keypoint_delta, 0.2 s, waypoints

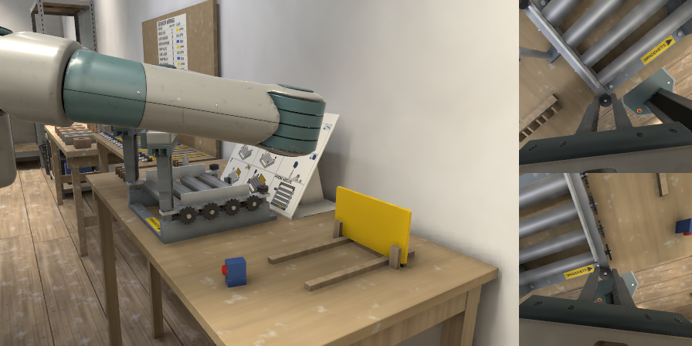R -203 281 860, 0 100 0, 10 0 -99, 28. L -350 281 1098, -1 100 0, 2 0 -100, 27. Base. Camera 375, 0 24 97, 100 -1 0

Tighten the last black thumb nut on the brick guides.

R500501499477499504521499497 L500500501521500492478500504 B500500500
